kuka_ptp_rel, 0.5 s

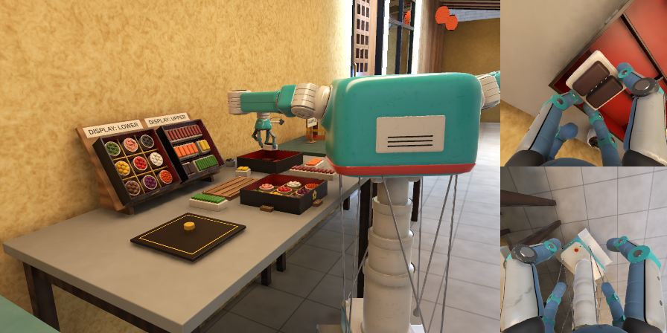R joints 78 78 -71 131 94 -83 -116, 356 -276 894, 0 -1 -100, -99 -10 0, 80, tips 0 -47 123, 47 0 123, 0 46 123, -46 0 123. L joints 67 69 -61 77 -92 89 -103, 529 438 865, -1 1 -100, -57 -82 0, 68, tips 0 62 124, 8 0 124, 0 -19 91, -9 0 123. Torso joints 371. Base. Camera -1189 392 1188, 97 6 -24, 6 -100 -4

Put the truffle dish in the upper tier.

R: GRIP(79.2)
L: PTP_REL {A1 -3.20, A2 -1.89, A3 -0.80, A4 -2.67, A5 -1.60, A6 -4.58, A7 -2.33}
L: GRIP(53.1)
